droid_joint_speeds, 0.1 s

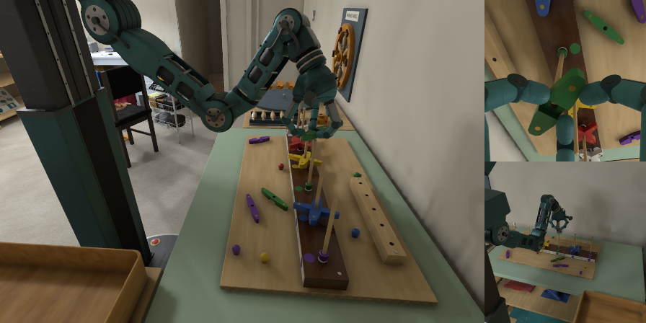R joints 7 45 102 -22 -109 -158, 575 -99 205, 4 2 -100, -73 68 -2, 31, tips 0 -25 136, 20 12 136, -20 11 136. Torso joints 618. Base. Camera 476 -694 476, -10 85 -51, 99 11 -1

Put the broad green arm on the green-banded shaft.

[0.00, -0.12, 0.10, 0.01, 0.10, 0.06, 0.89, 0.000, 0.000, 0.000, 0.000, 0.000, 0.000, 0.000, 0.000, 0.000, 0.000, 0.000, 0.000, 0.00]
